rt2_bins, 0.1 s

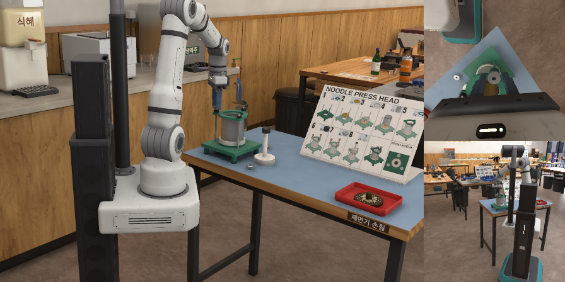R 270 388 194, 0 0 -100, -15 99 0, 39. Base. Camera 49 -1415 656, 11 94 -32, 99 -11 3

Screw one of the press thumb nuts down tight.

0 128 128 128 128 128 170 166 128 128 128
